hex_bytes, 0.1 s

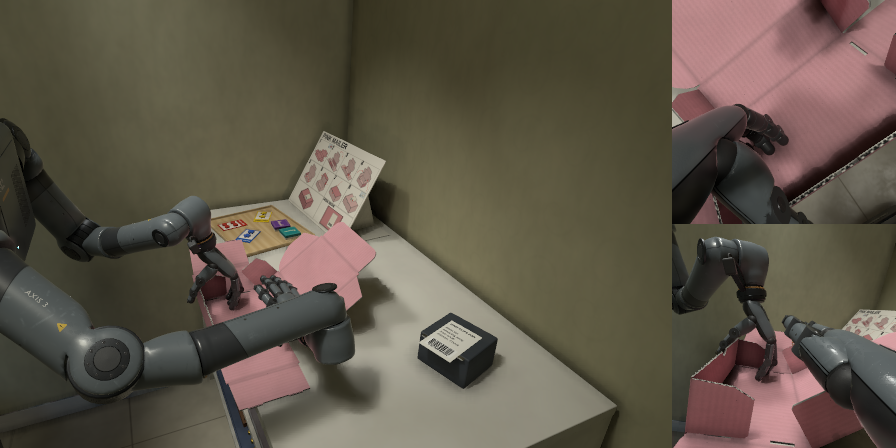R -128 605 791, -58 74 33, -13 -49 86, 28, tips 59 103 74, 33 143 97, 6 152 101, -22 144 97. L -278 645 932, -31 93 -21, -85 -37 -38, 83, tips 16 3 123, 28 -96 125, 6 -96 124, -17 -97 121. Base. Camera 681, 1 42 91, 100 -3 0

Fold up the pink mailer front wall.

78F7F086C800800800B5A8008008008008008008008008008008008008008008008008008000A1800800800800800800800811808800800800800800800
